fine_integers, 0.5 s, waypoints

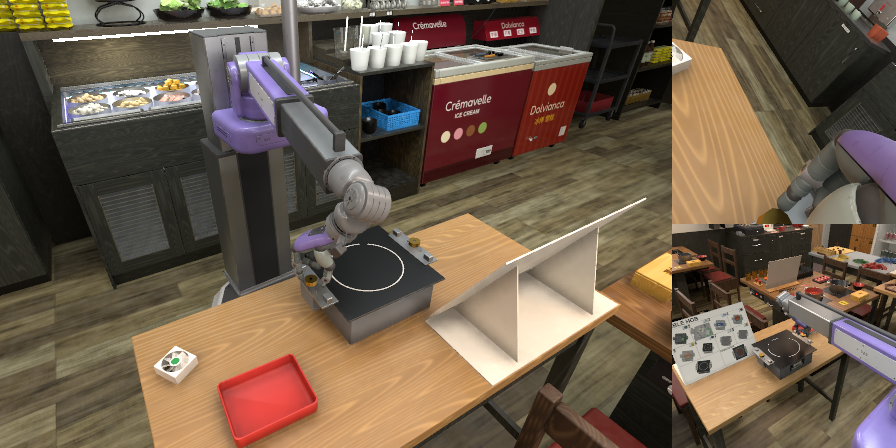R 698 -213 117, 0 -1 -100, -87 -50 0, 18, tips 15 22 122, 15 73 123, 6 36 86, -8 31 78, -18 32 70. Base. Camera 1265 -534 668, -70 47 -54, 56 83 0
69781,-21301,11670,27156,-15746,97,1760,1494,2194,12157,1533,7291,12283,624,3618,8647,-840,3108,7826,-1815,3201,7023,0,0,0

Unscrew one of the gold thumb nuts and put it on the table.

69817,-21287,11683,27274,-15522,-15,1216,1495,2594,12157,1533,7050,12283,626,3567,8614,-841,3072,7704,-1773,3204,7075,1,-1,-1
